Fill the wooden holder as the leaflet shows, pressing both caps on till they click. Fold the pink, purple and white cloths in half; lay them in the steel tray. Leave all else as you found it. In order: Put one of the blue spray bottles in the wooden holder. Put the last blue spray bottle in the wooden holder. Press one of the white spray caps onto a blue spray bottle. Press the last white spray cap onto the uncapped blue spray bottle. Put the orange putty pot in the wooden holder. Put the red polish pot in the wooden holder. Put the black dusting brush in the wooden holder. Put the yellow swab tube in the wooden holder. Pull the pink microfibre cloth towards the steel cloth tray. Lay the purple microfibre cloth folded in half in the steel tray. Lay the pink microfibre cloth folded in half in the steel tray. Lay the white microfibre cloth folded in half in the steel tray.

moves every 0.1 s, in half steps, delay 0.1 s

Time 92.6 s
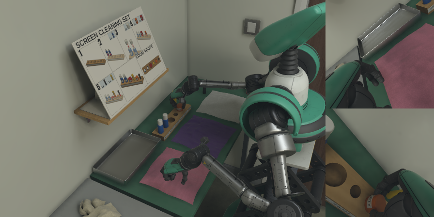C535 R511747599513596525413499550028t514524624i523565625m506568625r490543556l478542551e610714591 L503741462501600500587500450047t515484624i524423625m507422625r490460566l478461560e582702388

hold
Rt503521494
Rt503520495m499489496
Rt501510498i500496499m500495498
Rt499500500i500501500m501500500
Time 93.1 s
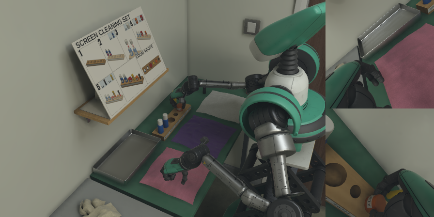C535 R512747599513596525413499550028t515524624i523566625m506568625r490543556l478542551e610714591 L503741462501600500587500450047t515484624i524423625m507422625r490460566l478461560e582702388

Rt499499500m500501500
Rt500498500i500502500m500501500
Rt500498500i500502500m500502500
Rt500497500i500503500m500503500
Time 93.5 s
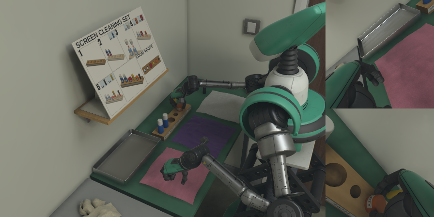C535 R512747599513596525413499550033t514521624i524568625m506571625r490543556l478542551e610714591 L503741462501600500587500450047t515484624i524423625m507422625r490460566l478461560e582702388

Rt500492500i500510500m500509500r500499502l500499501
Ri500511500m500509500r500498506l501498505
Rt501494500i500509500r500499505l500498504
Rr500499503l501498506
